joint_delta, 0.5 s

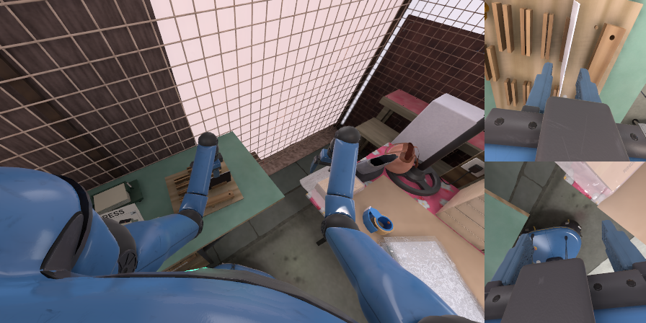R joints 2 33 79 0 -112 -2, 617 -235 226, 0 0 -100, 0 -100 0, 94. L joints 6 18 89 0 -107 -57, 541 267 152, 0 0 -100, -77 -64 0, 34. Torso joints 747. Base. Camera 102 17 903, 57 14 -81, 24 -97 0

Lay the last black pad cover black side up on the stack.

R500500499500500500500 L495502491503507506500 B500500500
